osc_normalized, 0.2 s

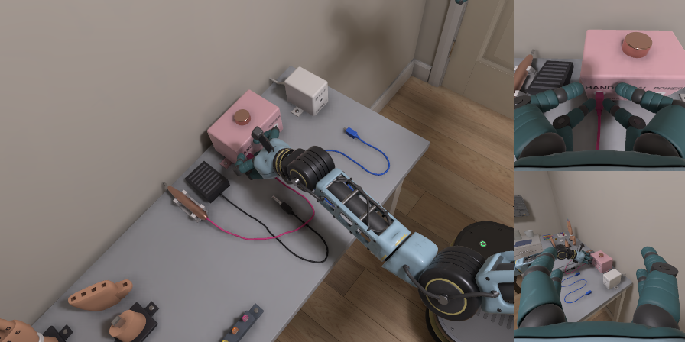R 466 -179 1174, 74 67 -10, 67 -74 -1, 112, tips 19 -66 131, 19 66 131, -19 66 131, -19 -66 131. L 740 165 882, 81 -19 -56, -23 -97 0, 36, tips 19 26 111, 19 -26 111, -19 -11 129, -19 12 129. Base. Camera 363 552 1726, 35 -36 -86, -87 -46 -16

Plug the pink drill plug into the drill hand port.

[0.002, -0.001, -0.001, 0.000, 0.000, 0.000, -1.00, 0.000, 0.000, 0.000, 0.000, 0.000, 0.000, 0.000, 0.000, 0.000, 0.000, 0.000, 0.000, -0.017, 0.004, -0.001, 0.000, 0.000, 0.000, 0.35, 0.000, 0.000, 0.000, 0.000, 0.000, 0.000, 0.000, 0.000, 0.000, 0.000, 0.000, 0.000, 0.000, 0.000, 0.000]
